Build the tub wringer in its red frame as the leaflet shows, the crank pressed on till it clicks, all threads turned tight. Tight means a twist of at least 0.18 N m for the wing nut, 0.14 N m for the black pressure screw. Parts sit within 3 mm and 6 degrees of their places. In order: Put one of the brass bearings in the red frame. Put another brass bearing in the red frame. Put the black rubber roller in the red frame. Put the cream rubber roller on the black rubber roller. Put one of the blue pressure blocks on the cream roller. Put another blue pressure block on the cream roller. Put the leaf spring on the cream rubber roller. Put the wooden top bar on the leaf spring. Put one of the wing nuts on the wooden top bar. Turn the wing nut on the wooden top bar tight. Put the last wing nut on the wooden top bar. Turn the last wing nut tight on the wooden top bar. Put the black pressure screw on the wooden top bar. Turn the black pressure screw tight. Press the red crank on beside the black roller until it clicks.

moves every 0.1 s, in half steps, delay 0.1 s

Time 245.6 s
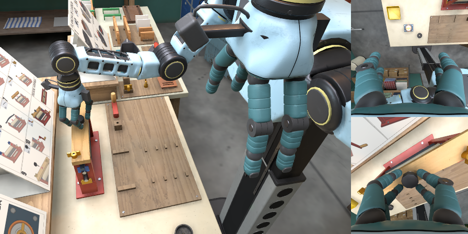C544 R437653403499600500505500600028t519478631i519522632m481521631r481478631e504615436 L526554311500600500477500597112t519566631i519434631m481434631r481566631e579537270

R500498503498374499500m500499500e478490541
R502500504498374499500
R502500504498374499500
R502498504497382500500
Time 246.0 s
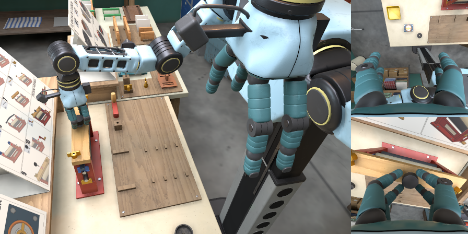C544 R437653404500600500434500575025t519479631i519521631m481521631r481479631e501613443 L526554311500600500477500597112t519566631i519434631m481434631r481566631e579537270

R502498504497418500500
R500498503498458499500
hold
R502498501
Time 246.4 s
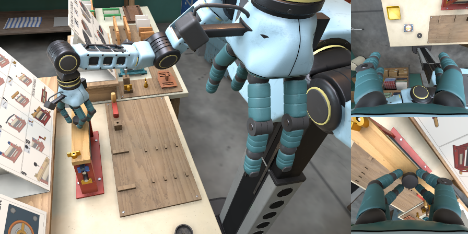C544 R436653404500600500411500546025t519479631i519521631m481521631r481479631e499612445 L526554311500600500477500597112t519566631i519434631m481434631r481566631e579537270

hold
Rt500506500i500494500m500494500r500506500
hold
R502500504499502502500t500506500i500494500r500506500
R502500501499508502500t500506500i500499500m500499500r500506500
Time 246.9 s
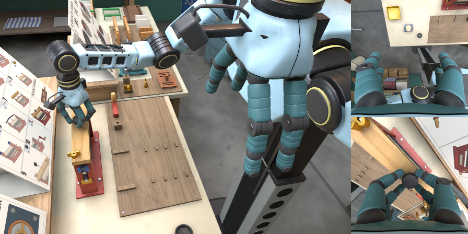C544 R437653404500600500411501546017t519484631i519517632m481517632r481484631e499612445 L526554311500600500477500597112t519566631i519434631m481434631r481566631e579537270

R502500501500516500500t500501499i500498499m500498499r500502499
R502500501500532500500t500505498i500491497m500491497r500508497
R500500503500550500500t500508496i500484494m500483494r500513494
R503500502500566500500m500484494
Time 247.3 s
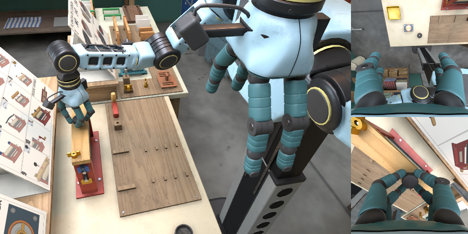C544 R436653404500600499418500557012t519486631i519515631m481516631r481486631e500613444 L526554311500600500477500597112t519566631i519434631m481434631r481566631e579537270

R503498502500578500500t500509496i500486494r500514494
R504498501500584500500t499509496i500485493m500485493r500515493
R504498501500582500500t499510496i500484493m500482492r500516493
R503498502502560501500t499511496i500483492m500481491r500517492
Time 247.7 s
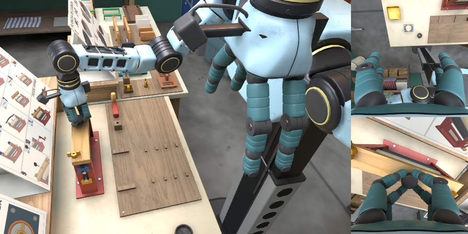C544 R436653404500600499451501587006t519489629i519511630m481514631r481488630e502614440 L526554311500600500477500597112t519566631i519434631m481434631r481566631e579537270

Rt500509497i500485493
hold
R505500504500506500500
hold
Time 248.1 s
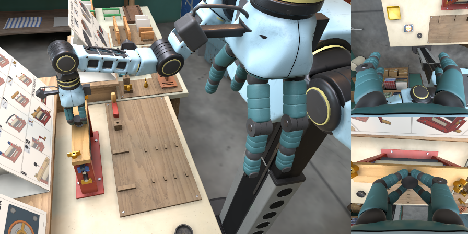C544 R436653404499600500468500595003t520491629i519510630m481514631r481488630e503615439 L526554311500600500477500597112t519566631i519434631m481434631r481566631e579537270

Rr500517492
Rt499502499i500493496m500488495r500510496
Rt499491501i500506500m500502499r500496500
Rt499483502i500516501m500512500r500486501
R504500501t499482501i500517501m500513500r500484500
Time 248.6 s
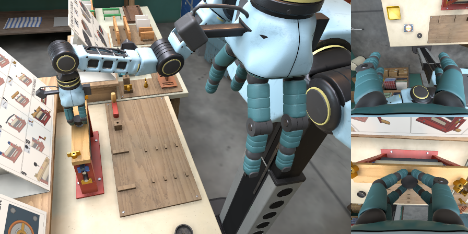C544 R436653404500600500469500595016t519484630i519516630m481517631r481484631e503615439 L526554311500600500477500597112t519566631i519434631m481434631r481566631e579537270

Rt499486501i500516501m500513500r500485500
Rt499495500i500507500m500506500r500494500
Ri500502500m500502500
Rt500502500i500499500r500501500
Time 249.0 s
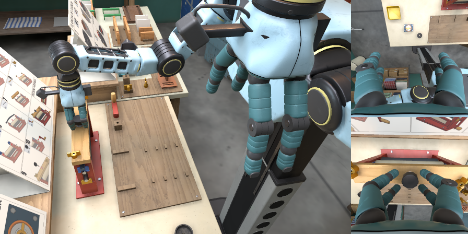C544 R437653404500600500470500595041t518471631i519529631m481528631r481472631e503615439 L526554311500600500477500597112t519566631i519434631m481434631r481566631e579537270

R502496504
R502494504i500499500
R503486502
R502478501
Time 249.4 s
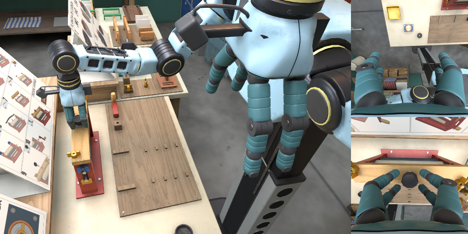C544 R437652404500600500470500595038t519473631i519528631m481528631r481472631e503615439 L526554311500600500477500597112t519566631i519434631m481434631r481566631e579537270

R502472501
R500472503e489490504
R500480503
hold
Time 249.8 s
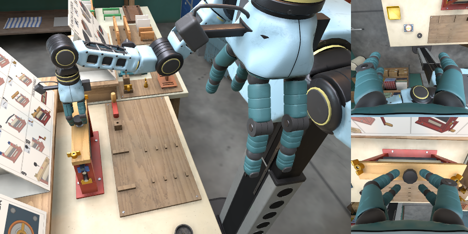C544 R436648404499600500470500595038t519473631i519528631m481528631r481472631e502613439 L526554311500600500477500597112t519566631i519434631m481434631r481566631e579537270

hold
hold
R507492508503482502500
R512486514507462508500
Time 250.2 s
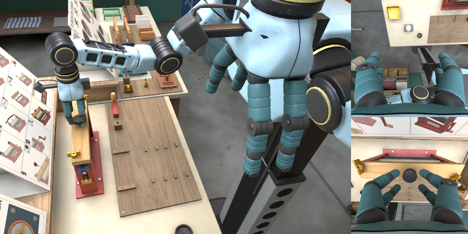C544 R436647404500600500469500595038t519473631i519528631m481528631r481472631e501613439 L526554311500600500477500597112t519566631i519434631m481434631r481566631e579537270

R519482529514434511500
R524484542522410514500
R525492553528394513500
R527502557534388510500
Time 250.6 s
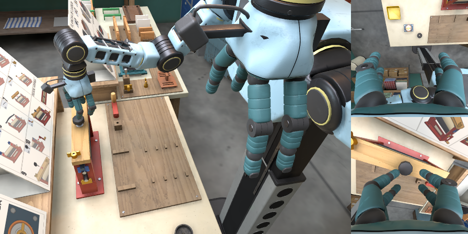C544 R440644410489599509428485568038t519473631i519528631m481528631r481472631e503616449 L526554311500600500477500597112t519566631i519434631m481434631r481566631e579537270

R527512562538388506500
R525518561543388502500
R524522562548390498500e502478591
R523522559551392495500e500470587
